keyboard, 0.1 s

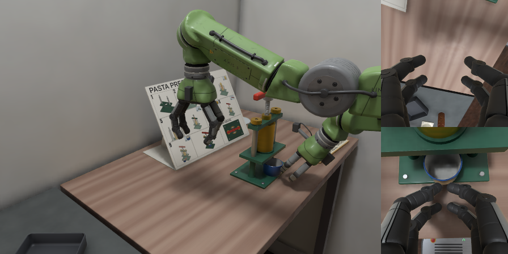R 301 488 810, -40 85 35, 67 0 74, 6, tips 19 -11 146, 18 12 146, -18 11 146, -18 -13 146. L 14 322 721, 0 100 0, 88 0 -47, 60, tips 19 38 146, 18 -38 147, -18 -37 146, -18 37 146. Base. Camera 522, 0 39 92, 100 0 0

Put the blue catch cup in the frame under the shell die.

R> a3 w2 x4 thumb -1 -4 1 index 0 6 3 middle 0 5 2 ring 0 -7 3
